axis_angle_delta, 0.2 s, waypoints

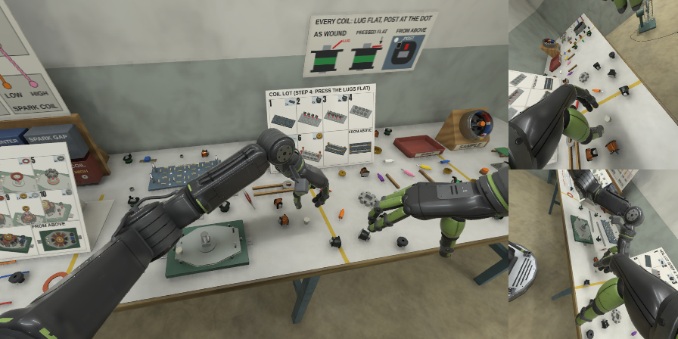R 363 -251 1014, 1 0 -100, 38 93 1, 96, tips 15 -12 123, 21 106 124, 4 106 125, -13 107 122, -28 104 102. L 523 -100 906, -1 2 -100, -36 93 2, 36, tips 15 -22 124, 24 -72 125, 7 -73 125, -10 -40 66, -21 -39 60. Base. Head 6 41. Camera 107 5 1383, 75 8 -66, 10 -100 0

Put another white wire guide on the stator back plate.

right position: 0.0 0.0 0.0; thumb: 0.0 0.0 0.0; index: 0.0 0.0 0.0; middle: 0.0 0.0 0.0; ring: 0.0 0.0 0.0; little: 0.0 0.0 0.0
left position: 0.6 -1.4 -3.0; rotation: -0.53 -0.62 0.58 0.7; gripper: 3.6; thumb: 0.0 0.0 0.0; ring: 0.0 0.0 -0.1; little: 0.0 0.0 0.0
base: 0.0 0.0 0.0
head: 0.1 0.0
